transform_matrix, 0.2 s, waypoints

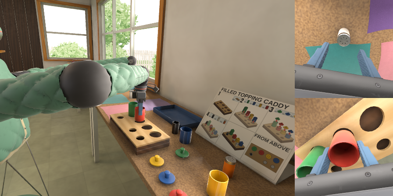R 764 91 891, 0 0 -100, 0 -100 0, 57. L 738 699 909, 0 0 -100, 0 -100 0, 65. Base. Camera 676 -787 1235, 14 95 -29, 99 -13 5
right matrix: 1.000 0.000 -0.001 0.764 0.000 -1.000 -0.002 0.091 -0.001 0.002 -1.000 0.891; gripper: 0.057
left matrix: 1.000 -0.002 -0.001 0.738 -0.002 -1.000 -0.002 0.699 -0.001 0.002 -1.000 0.909; gripper: 0.065
base: 0.000 0.000 0.000

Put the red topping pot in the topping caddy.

right matrix: 1.000 0.000 -0.002 0.765 0.000 -1.000 -0.002 0.091 -0.002 0.002 -1.000 0.885; gripper: 0.048
